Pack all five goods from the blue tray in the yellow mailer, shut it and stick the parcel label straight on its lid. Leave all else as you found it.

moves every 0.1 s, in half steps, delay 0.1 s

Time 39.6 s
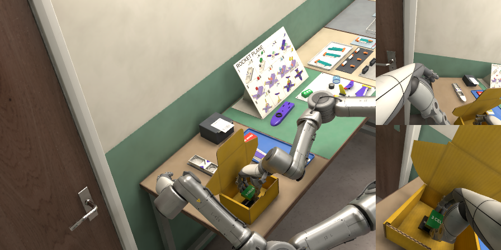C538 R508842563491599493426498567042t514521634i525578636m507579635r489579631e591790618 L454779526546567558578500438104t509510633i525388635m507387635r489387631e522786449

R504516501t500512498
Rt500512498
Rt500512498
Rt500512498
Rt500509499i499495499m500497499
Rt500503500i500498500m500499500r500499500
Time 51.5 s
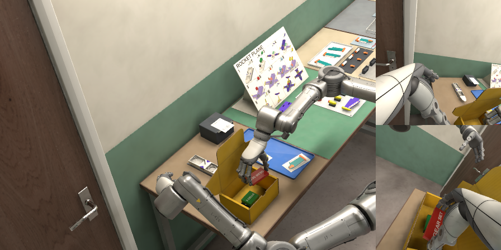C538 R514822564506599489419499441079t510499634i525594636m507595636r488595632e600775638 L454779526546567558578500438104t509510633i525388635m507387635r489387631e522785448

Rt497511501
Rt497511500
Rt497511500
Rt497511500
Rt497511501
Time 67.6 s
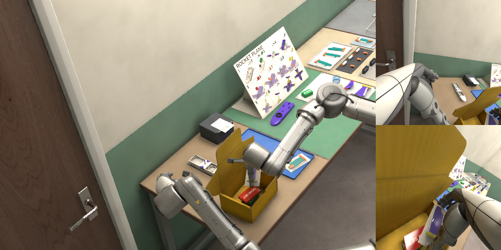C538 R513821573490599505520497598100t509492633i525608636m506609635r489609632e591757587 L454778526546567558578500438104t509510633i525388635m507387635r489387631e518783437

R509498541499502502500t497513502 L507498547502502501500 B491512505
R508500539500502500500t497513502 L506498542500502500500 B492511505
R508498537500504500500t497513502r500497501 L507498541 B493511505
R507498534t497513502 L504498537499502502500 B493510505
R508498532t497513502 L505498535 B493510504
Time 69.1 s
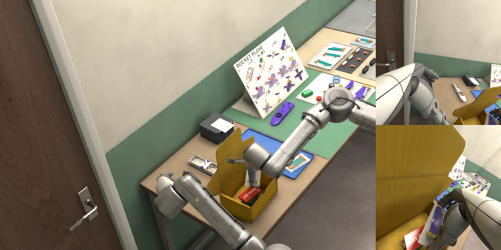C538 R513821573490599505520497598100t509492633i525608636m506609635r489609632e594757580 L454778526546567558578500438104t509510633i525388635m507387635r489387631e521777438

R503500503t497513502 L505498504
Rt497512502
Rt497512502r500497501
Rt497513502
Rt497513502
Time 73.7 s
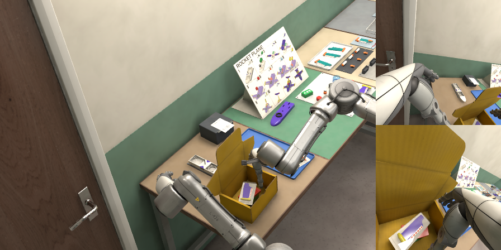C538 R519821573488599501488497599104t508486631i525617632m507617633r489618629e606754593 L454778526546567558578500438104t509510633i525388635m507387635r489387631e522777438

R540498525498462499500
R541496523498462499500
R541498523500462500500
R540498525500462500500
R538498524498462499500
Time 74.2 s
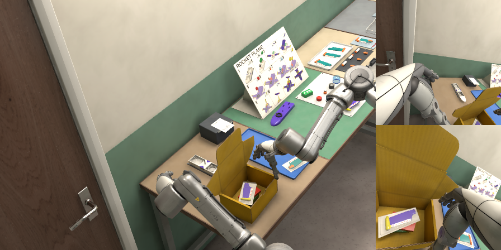C538 R529821579489599497453497588104t508486631i525617632m507617633r489618629e624753606 L454778526546567558578500438104t509510633i525388635m507387635r489387631e522777438

R538496524498462499500e565498533
R538498524500462500500
R539498522500462500500
R539498522500462500500
R538496524500462500500
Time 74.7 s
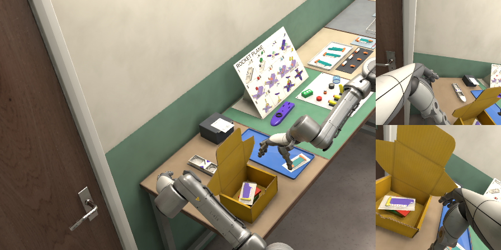C538 R539821586491599494425497566104t508486631i525617632m507617633r489618629e643753615 L454778527546567558578500438104t509510633i525388635m507387635r489387631e522776438

R538498524498462499500
R539498522497462501500
R536498523499462502500
R536498525500462500500e549490504
R531500526500462500500e538486500
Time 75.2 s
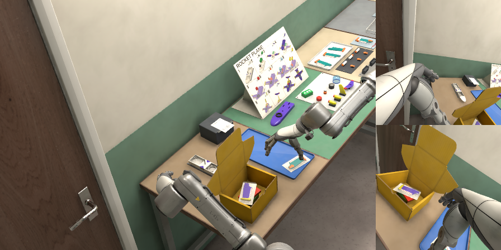C538 R549821592493599491406497535104t508486631i525617632m507617633r489618629e661752618 L454778527546567558578500438104t509510633i525388635m507387635r489387631e522776438

R526500524500462500500
R524500523500462500500
R522502522500462500500
R521504524501462498500
R519502524501462498500
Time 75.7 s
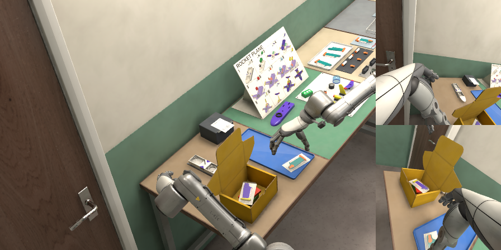C538 R556822599497599489400497500104t508486631i525617632m507617633r489618629e668749618 L454778527546567558578500438104t509510633i525388635m507387635r489387631e522776438

R518502521500462500500
R519506519500462500500
R517508519501462498500
R515514518501462498500
R518532521500466500500
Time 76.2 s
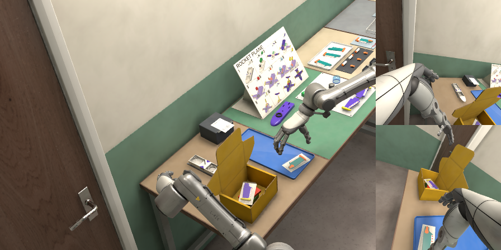C538 R561824605502599488406497465104t508486630i525617632m507617633r489618629e667753619 L454778527546567558578500438104t509510633i525388635m507387635r489387631e522776438

R519554524500470500500
R519580519500478500500e474544508
R512586513500486500500
R506552506
R503514499503498499500
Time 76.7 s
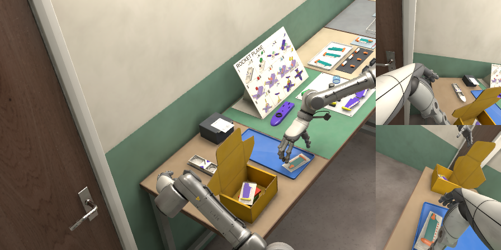C538 R564842611504599488416497446104t508486631i525617632m507617633r489618629e664763621 L454778527546567558578500438104t509510633i525388635m507387635r489387631e522776438

hold
R503496497
hold
hold
R499498497
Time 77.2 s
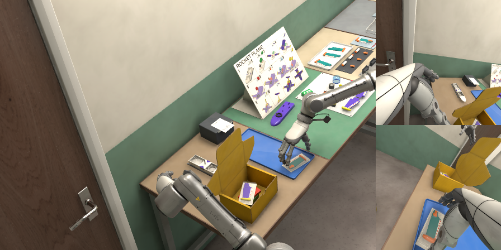C538 R565842611504599489416498446104t508486631i525617632m507617633r489618629e664763621 L454778527546567558578500438104t509510633i525388635m507387635r489387631e522776438

R499498496
hold
hold
R501520498
R501538498
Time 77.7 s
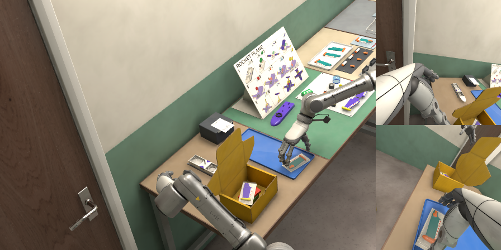C538 R564842611504599489416498446104t508486631i525617632m507617633r489618629e663763621 L454778527546567558578500438104t509510633i525388635m507387635r489387631e522776438

R503536499
R501522498
R501510498
hold
hold
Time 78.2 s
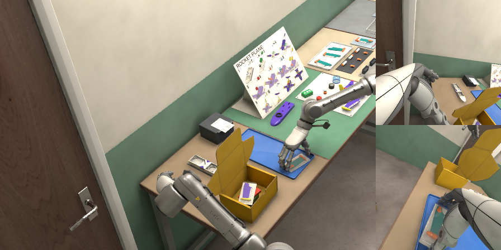C538 R564850611504599489416498446104t508486631i525617632m507617633r489618629e662767621 L454778527546567558578500438104t509510633i525388635m507387635r489387631e522776438

hold
Rt500503502i500497502m500497502r500496502
Rt501505503i500495503m500495503r500495502
Ri500494502m500495502r500495502
Rt501506502i500493502m500494501r500495501
Rt500503501m500494500
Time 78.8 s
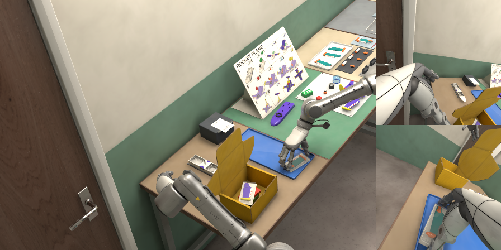C538 R564850611504599489416498446104t509489633i525610636m507612635r489612631e662766621 L454778527546567558578500438104t509510633i525388635m507387635r489387631e522776438

Rt500501500i500502499m500495500r499495500
Rm500495500r499495500
R503498499500500500500t500503501m500499500
Rt500508502i500501500r500499500
Rt500513503i500498500m500499500r500499500
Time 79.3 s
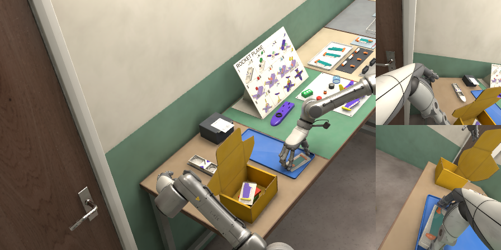C538 R564850611504599489416497446104t508487632i525609636m507608635r488607631e662767621 L454778527546567558578500438104t509510633i525388635m507387635r489387631e522776438

Rt500515504i500497501m500497501r501498500
R501498496t500512503i499495502m500495501
Rt500513503i499492502m500492501r500496501
Rt500513503m500493500
Rt500513503i500494501r500496501
Rt499514503
Rt499514503m500495500
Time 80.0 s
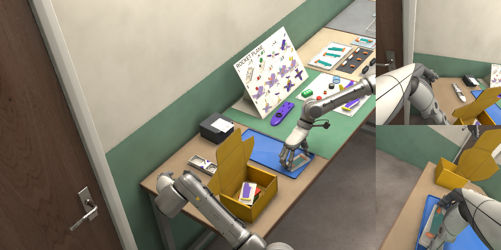C538 R564850611504599489416498446101t509490633i525607636m507607635r488607631e662766621 L454778527546567558578500438104t509510633i525388635m507387635r489387631e522776438

R501496498t499515503r500498500
R501492498t499514503
R501482498t499514503
R501472498t499513503r500497501
R499454496t499513503r500496501e497480497
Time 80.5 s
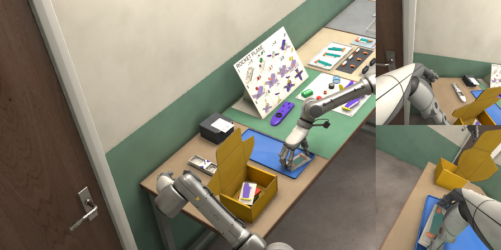C538 R564847611504599489416498446101t509490633i525608636m507607635r489608631e663765621 L454778527546567558578500438104t509510633i525388635m507387635r489387631e522776438

R497428490t499514503e498468495
R493410483500498500500t499514503r500498500e498462493
R488402475t499514503
R474416459500496500500t499513503
R460444438500496500500t498513503r500497501
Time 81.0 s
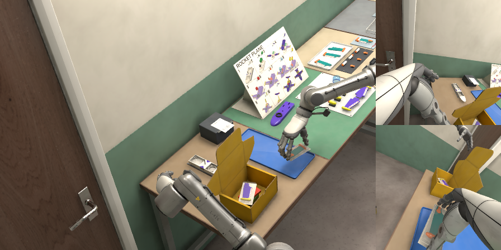C538 R562827607504599489416497445101t509490633i525608636m507607635r488608631e663756620 L454778527546567558578500438104t509510633i525388635m507387635r489387631e522776438

R445470422500494500500t498513503
R434484422500494500500t498514503e422494486
R426492428500494500500t498514503r501498500e411500482
R419496434500496500500t498513503e407502476
R418500438499496502500t498513503e404510473
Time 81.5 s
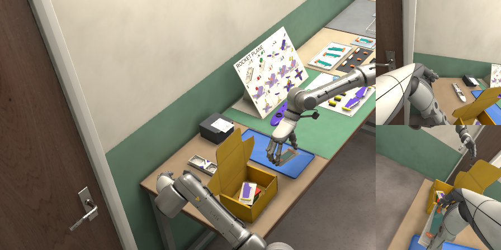C538 R545821588505599490419498441101t509490633i525608636m507607635r489608631e644754615 L454778527546567558578500438104t509510633i525388635m507387635r489387631e522776438

R417500440499496502500t498513503e407512468
R417500440499496502500t498513503r500497501e405516463
R417500440499496502500t498513503e407518457
R417500440501496503500t498513503e409518451
R417500440501496503500t498513503r500498500e406526446
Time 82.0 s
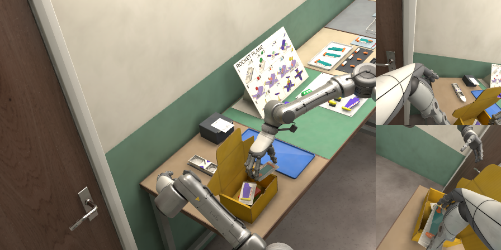C538 R522822572506599489422498438102t509490633i525608636m507607635r489608632e621756605 L454778527546567558578500438104t509510633i525388635m507387635r489387631e522777438

R436500452499496502500t498513503e425524453
R470500477t498513503
Rt498513503
Rt498513503
Rt498513503
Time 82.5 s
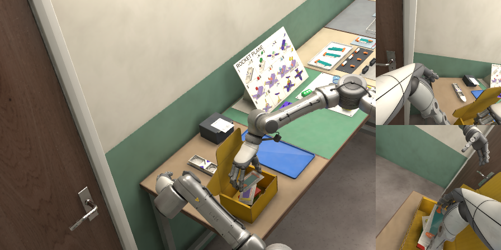C538 R511822564506599489423497436102t509490633i525608636m507607635r489608631e612758599 L454778527546567558578500438104t509510633i525388635m507387635r489387631e522777438

Rt498513503
Rt498513503
R502500501t497513503
Rt497513503
Rt497513503
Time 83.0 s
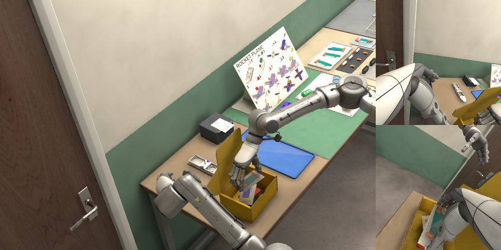C538 R511822564505599489423497436102t509490633i525608636m507607635r489608631e612759599 L454778526546567558578500438104t509510633i525388635m507387635r489387631e522777438

R504498499502500501500t497513503
Rt497513503
R502504501t497513503
R496540505t497513503
R491574507t497513503
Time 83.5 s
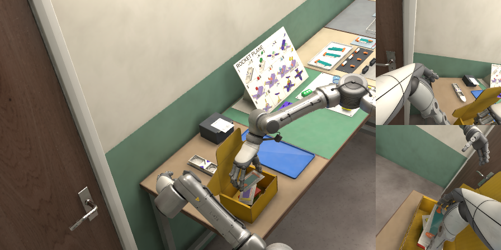C538 R511823565505599490423497436102t509490633i525608636m507607635r489608631e611761599 L454778526546567558578500438104t509510633i525388635m507387635r489387631e522777438

R491572507t497513503
R497546503t497513503e484534492
R502520501t497513503i500495502e492512493
Rt497513503
Rt497513502
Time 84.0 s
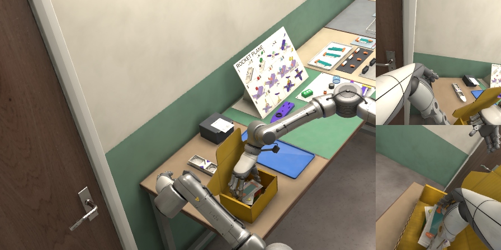C538 R509837566505599490423498436102t509490633i525608636m507607635r489608631e609767599 L454778527546567558578500438104t509510633i525388635m507387635r489387631e522777438

Rt497512502i500494501
R502498501t497512502r500497501
Rt497512502
Rt498506502i500498501m500497501r500499500
Rt500501500i500501500m500501500r500500499
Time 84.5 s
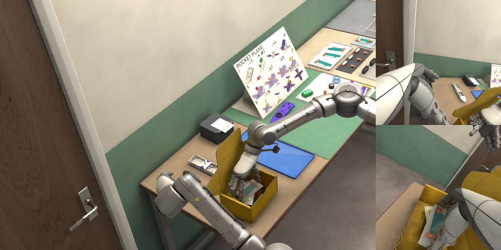C538 R509837566505599490423498436101t509490633i525607636m507607635r489607632e609767599 L454778527546567558578500438104t509510633i525388635m507387635r489387631e522777438

Rt500499500r500501500
Ri500501500m500501500r500501500
Rm500501500r500501500
Rt500501500i500501499m500501500r500502500
Rt500496498i500505497m500505499r500505500
